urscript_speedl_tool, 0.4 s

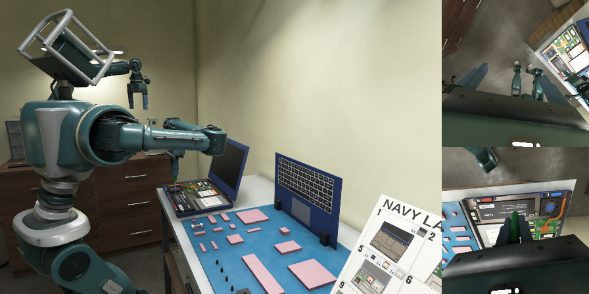R -205 352 1090, 0 100 0, -51 -1 86, 17. L -430 84 1362, 0 100 0, 79 0 -62, 110. Base. Camera 490, 0 21 98, 100 1 0

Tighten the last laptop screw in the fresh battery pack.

speedl(in_tool([0.000, 0.000, 0.000, 0.00, 0.00, 0.00]), a=5) # right
rq_move(254) # right
speedl(in_tool([0.000, 0.000, 0.000, 0.00, 0.00, 0.00]), a=5) # left
rq_move(0) # left
set_base([-0.008, -0.017, 0.000])
